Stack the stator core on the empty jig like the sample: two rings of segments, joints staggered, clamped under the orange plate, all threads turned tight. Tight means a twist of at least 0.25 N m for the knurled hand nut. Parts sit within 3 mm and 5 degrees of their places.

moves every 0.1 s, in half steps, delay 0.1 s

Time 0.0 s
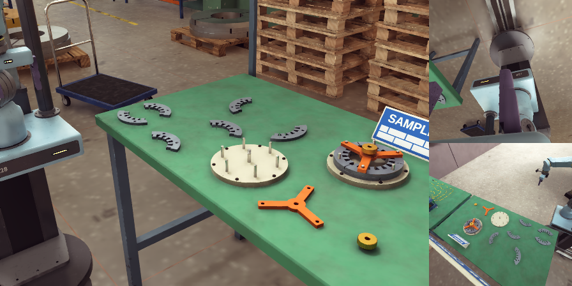C527 R375595491502600499416501445072e349525567

hold
B501500502
B502500506
B504500513
B506500520
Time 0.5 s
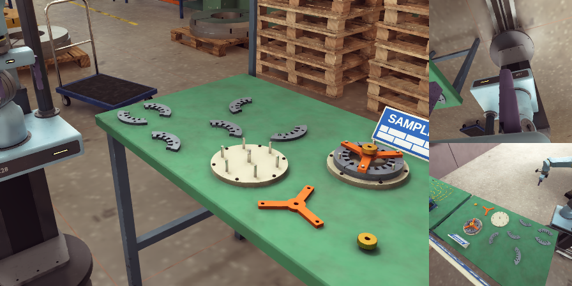C527 R377595491502600499417501444072e349525567

B508500526
B510500532
B513499538
B515498545
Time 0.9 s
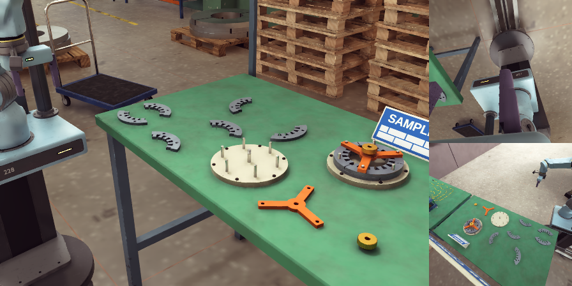C527 R387595494502600499422501437072e353525567

B517498550
B520498555
B522496560
B524494564
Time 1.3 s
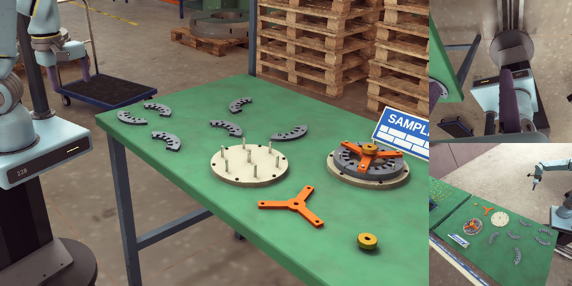C527 R406595500502600500433501426072e361525567

B526493568
B527490571
B529488576
B531486579
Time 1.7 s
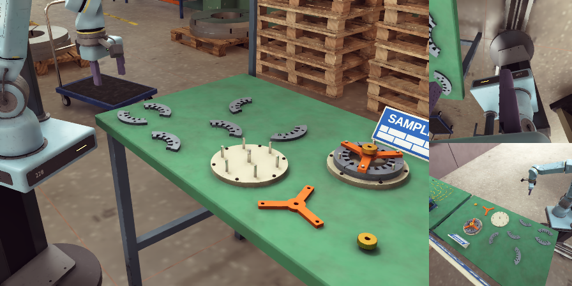C527 R428595510502600500450501413072e370525566

B531483581
B531481584
B530479583
B529476584
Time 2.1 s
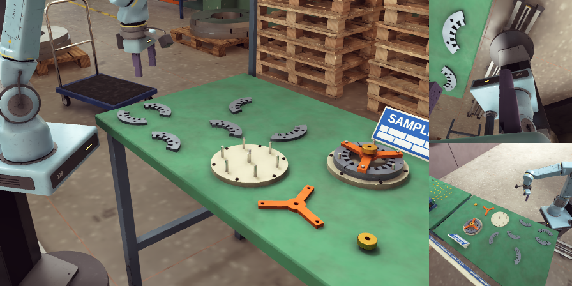C527 R450595525502600501473501404072e380525565

B528474585
B527472586
B524471583
B521471582
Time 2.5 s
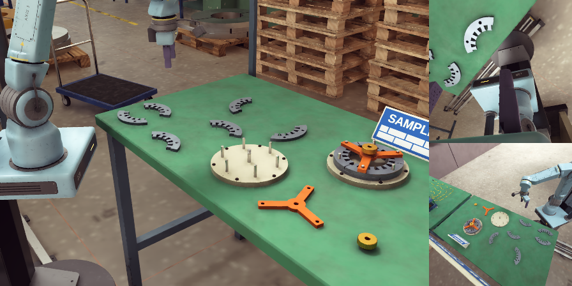C527 R465595541502600501498501400072e387525563

B520470583
B517470579
B514470577
B511472573
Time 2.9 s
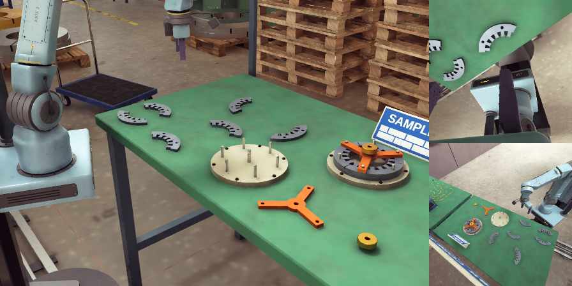C527 R472595558501600502522501403072e392525560

B509474570
B507476565
B505478560
B503479557
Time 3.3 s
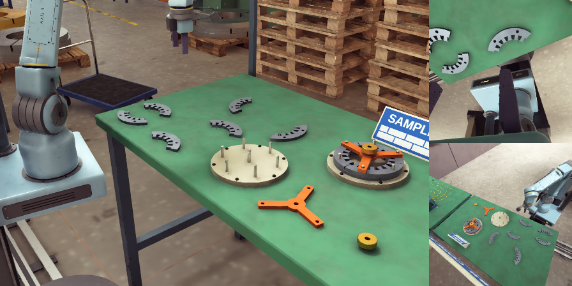C527 R472595572501600502542501409072e393525558

B502481552
B502484546
B501487540
B500489534
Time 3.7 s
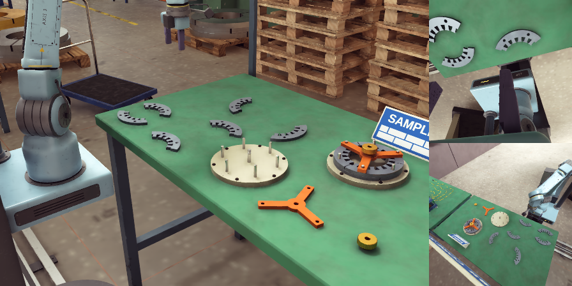C527 R469595582501600502555501416072e393525555

B500491528
B500493521
B499495515
B499497508
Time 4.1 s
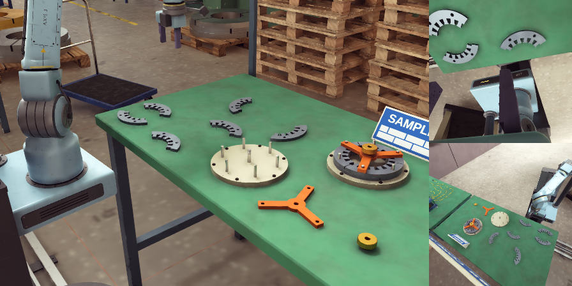C527 R466595586501600502561501421072e392525554

hold
hold
hold
hold
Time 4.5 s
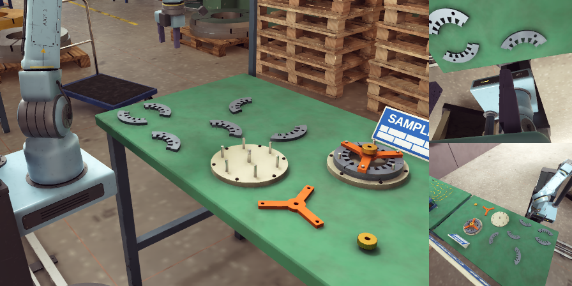C527 R465595587501600502562501421072e392525554

hold
R497516513505486495500
R494532526510472489500
R492538533511466487500
R494536532512466489500
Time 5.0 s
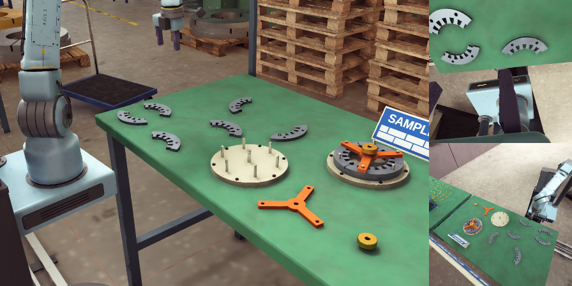C527 R464599589504600506570501428072e391525553

R494536534512466491500
R494536534514468490500
R492538533514468490500
R492536533515466492500
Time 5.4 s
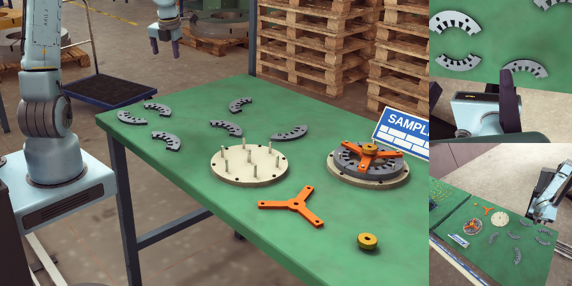C527 R463607597509598516585501448072e392525553

R492536533517466492500
R492536533517468494500
R490536533516466496500
R490536533516466496500
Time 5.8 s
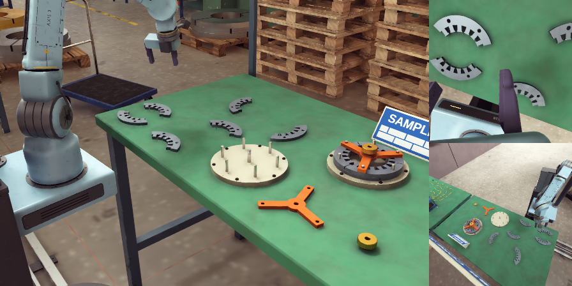C527 R461615604508595530596501471072e394526555

R489536532517466496500
R490536533518466498500
R490536533516466500500
R488536534516466500500
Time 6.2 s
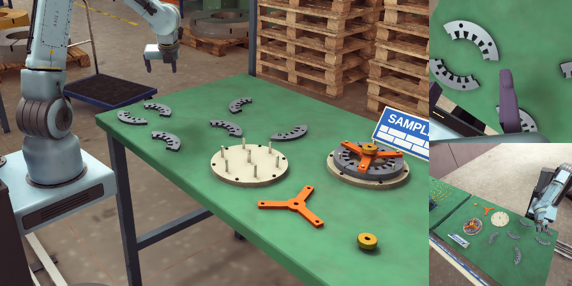C527 R459623611501591542600501496072e400528558

R489534532516466500500
R489536532517466502500
R487534532517466504500
R487534532516466504500
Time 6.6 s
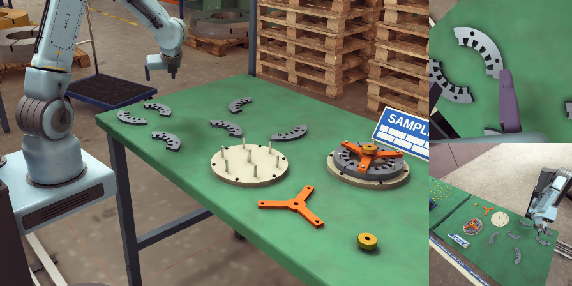C527 R456631618488585552598500521072e409532563

R487536532516466504500
R487536530516468506500
R486536528515466509500
R487534530514466507500
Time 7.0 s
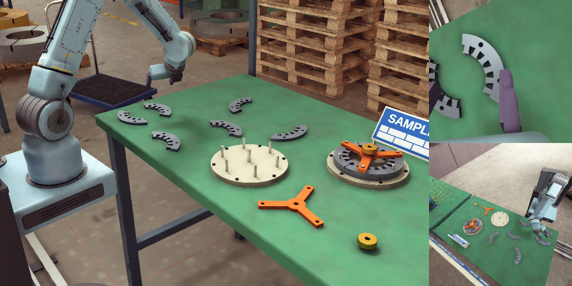C527 R453638625472577557590500545072e419539569

R488532528512470507500
R489526521510476508500
R493518514508482506500
R496512509505488503500
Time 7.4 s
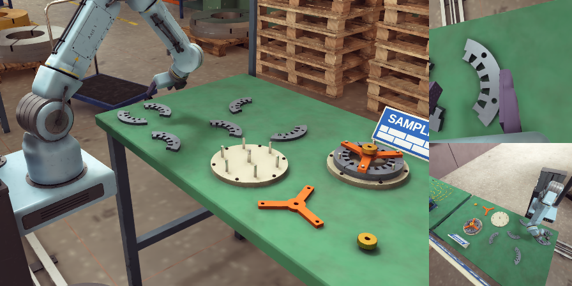C527 R451645631454570555577500564072e429547574

hold
hold
hold
R492536500500500500482
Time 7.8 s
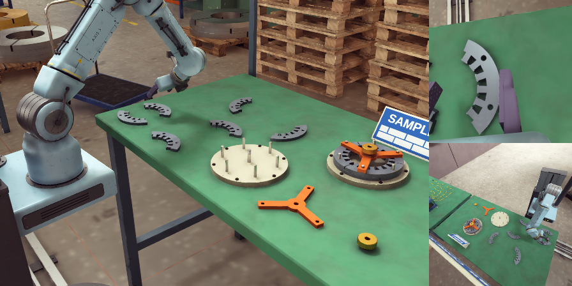C527 R450647632451568554574500568072e432549575

R485570499
R490570500
R495548497
R498526499
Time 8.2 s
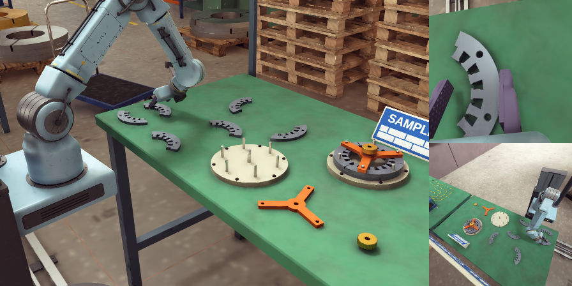C527 R448657632450568554574500568054e435555579

hold
hold
hold
R500500500500498500472
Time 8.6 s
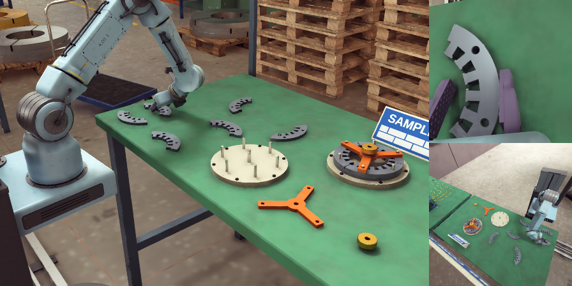C527 R448661632451568554574500568054e437557580

hold
hold
hold
hold
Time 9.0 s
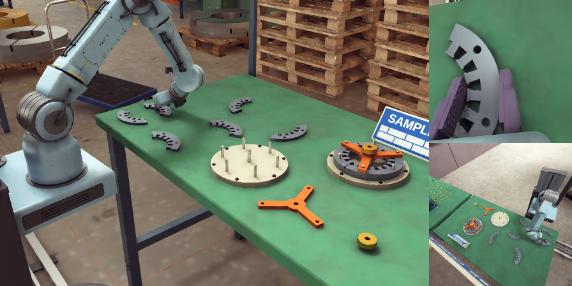C527 R448661632450568554573500568039e437557580

hold
R502492500
R504454493498504500500
R512416483498508500500
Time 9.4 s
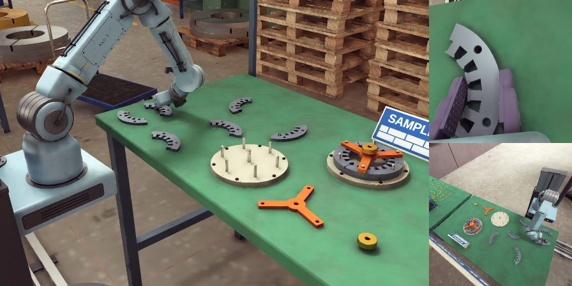C527 R448660632450568554573500568038e437557580

R530416453500518500500
R548450428500528502500
R563474412500534502500
R564488408500534500500
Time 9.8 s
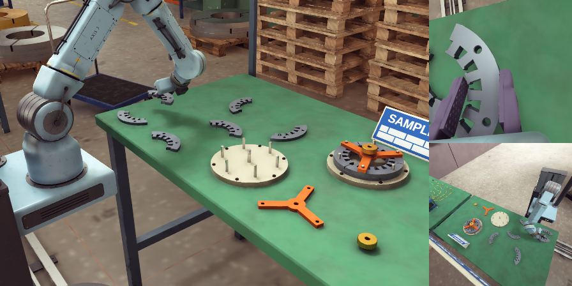C527 R454646623458568559582500558038e432546570

R563496406500536500500
R561494406500536500500
R561494406500536500500
R563496406500536500500
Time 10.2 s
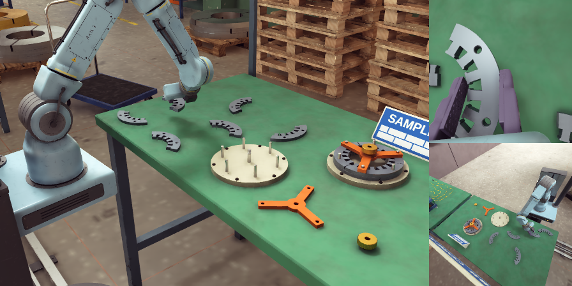C527 R468644603475568569594500534038e435542559

R563496406500536500500
R565494405500538500500e515500468
R563494406500538502500
R561496406500536502500
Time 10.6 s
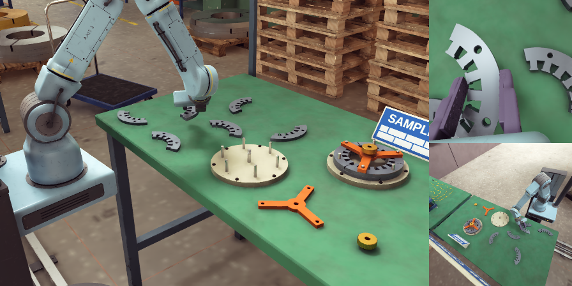C527 R482643582495568573600499507038e438541550

R565496404500536500500
R563494404500536500500
R563494404500536500500
R562494402500536500500
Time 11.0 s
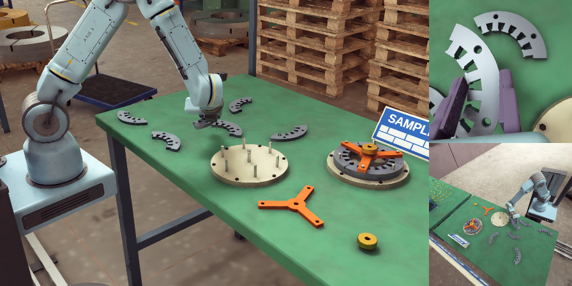C527 R496642562515568572598500480038e442543543

R563494404500536500500
R564494402500538500500
R562496402500536500500
R560494403500536500500
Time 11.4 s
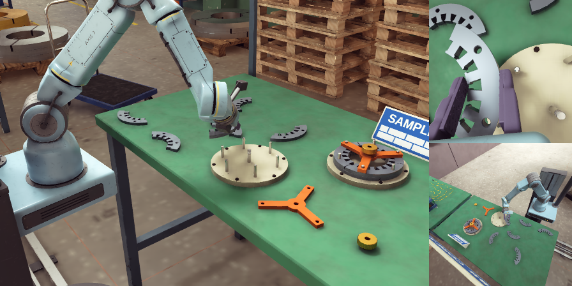C527 R510641540534568565589500454038e447545536

R562494400500538500500
R561494405500536500500
R553496417500530500500
R544496429500526500500
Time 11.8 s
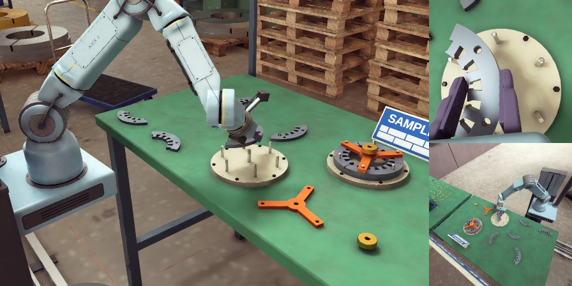C527 R524641519550569553573500432038e453550531

R531496449500520500500
R521496468500512500500
R511498485500506500500
R504498493
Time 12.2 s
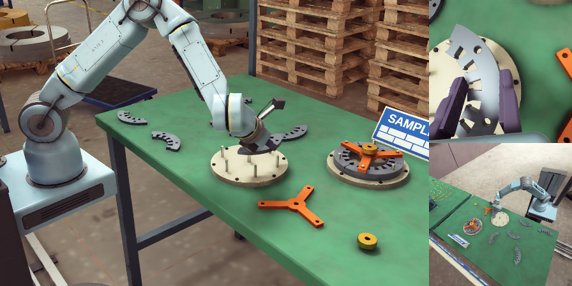C527 R531640507557569545562500422038e456554528

hold
R500498500
hold
R500498500
R500500500
R500516500
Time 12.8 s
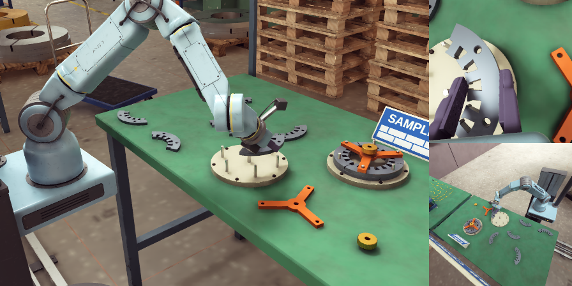C527 R532640506558569544561500421038e457554528

R500532502
R499534502
R499522502
R498516500
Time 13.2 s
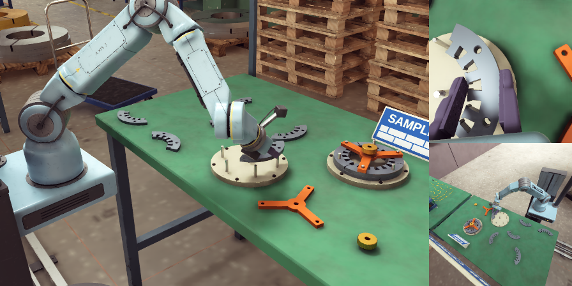C527 R532646507558569544561500421038e459557528

R500518500
R500522498
R500530498
R500544498
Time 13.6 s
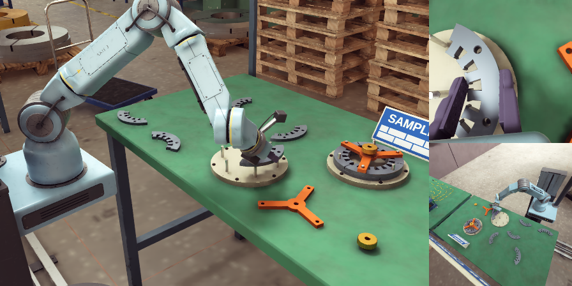C527 R532648507558568545561500421038e461559527

R498556499
R498560500
R500546502
hold
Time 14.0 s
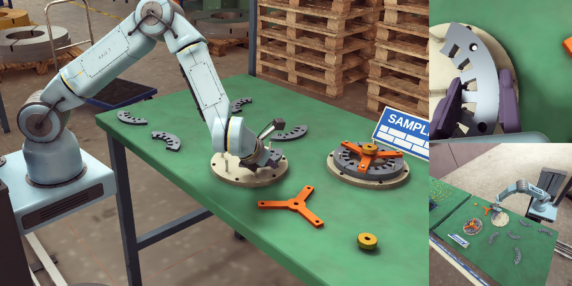C527 R531655506558568544560501420040e463562526

R504500501500498500500
hold
hold
R502472500e492488508
R502446500
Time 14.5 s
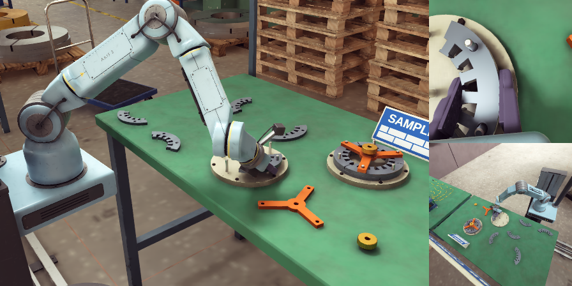C527 R531657506558569544561500421040e464563526

R502434500
R501446498
R500462500
R498474500
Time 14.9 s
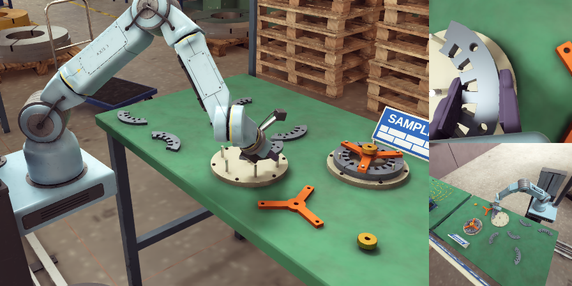C527 R532646506557569544561500421039e460557528

hold
hold
R500498498
hold
R500500498
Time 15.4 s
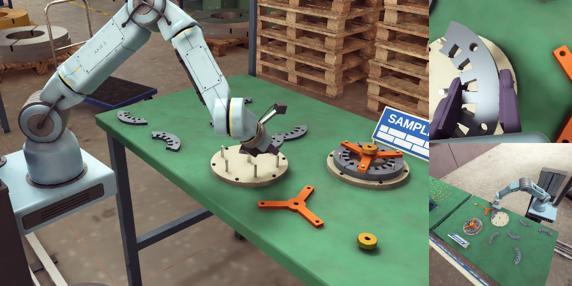C527 R532643506557569544561500421039e458556528

R500510500503500497500
R498520500505502497500
R498526499507504496500
R498524500508502498500
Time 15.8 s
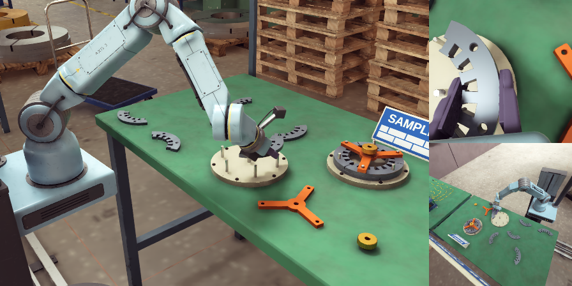C527 R532646506559567545561500421039e459557527

R498522500
R500520500502500500500
R500518500
R500518500
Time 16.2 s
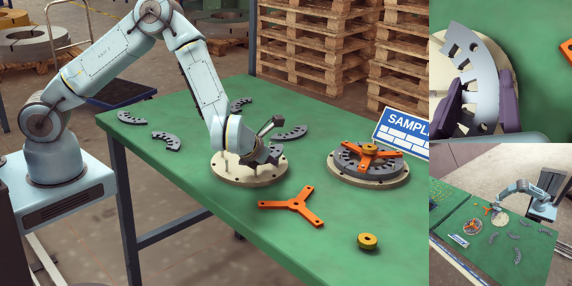C527 R532651506560565547560502420039e462560526

R498520500
R500528498
R500524498
R500518498
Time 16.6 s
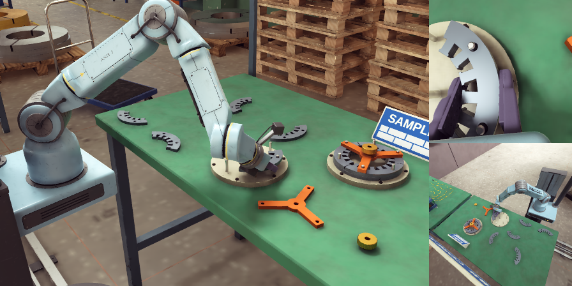C527 R531656506560565547560502420039e464563525

R500510498
hold
hold
R500500498500500500514
hold
